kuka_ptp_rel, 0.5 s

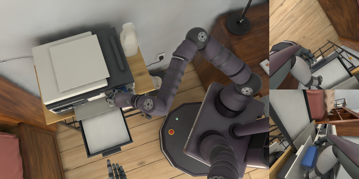R joints 2 64 60 110 -125 84 45, 613 113 968, 49 -51 -71, 72 69 0, 82, tips 15 -7 140, 24 90 141, 7 90 141, -9 35 63, -22 32 58. L joints 7 10 -33 102 25 56 81, 497 445 957, 65 -66 -37, 27 -26 93, 50, tips 15 -9 139, 21 -74 141, 4 -74 140, -13 -75 136, -28 -78 121. Torso joints 453. Camera 424 349 1977, 13 -27 -95, -90 -44 1

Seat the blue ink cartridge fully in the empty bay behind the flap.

R: PTP_REL {A1 -1.95, A2 0.33, A3 0.02, A4 0.13, A5 0.75, A6 1.55, A7 1.11}
R: SET_ring({ring_x 0.1, ring_y -1.7, ring_z 5.2})
R: SET_little({little_x -0.1, little_y 0.2, little_z 2.6})
L: PTP_REL {A1 0.04, A2 0.01, A3 -0.01, A4 -0.01, A5 0.03, A6 0.02, A7 -0.05}
L: GRIP(49.9)
